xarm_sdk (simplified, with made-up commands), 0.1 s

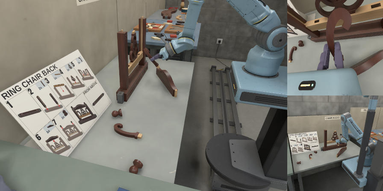R 604 43 172, 84 17 -52, 12 -99 -13, 13. Base. Camera 386 1045 573, 22 -82 -53, -96 -27 1
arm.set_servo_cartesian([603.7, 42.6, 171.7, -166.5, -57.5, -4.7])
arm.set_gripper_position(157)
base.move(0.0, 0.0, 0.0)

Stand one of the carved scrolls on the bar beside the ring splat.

arm.set_servo_cartesian([626.6, 1.3, 190.1, -166.2, -68.8, -6.3])
arm.set_gripper_position(0)
